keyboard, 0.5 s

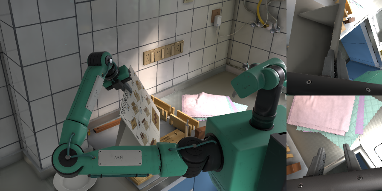R 525 827 1494, -16 86 48, 95 1 30, 36. L -55 617 1141, 47 79 40, 87 -49 -5, 3. Base. Camera 1048, 1 49 87, 100 -1 0

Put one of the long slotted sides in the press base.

R> a1 L> a1 x2 B -13 50 12.3
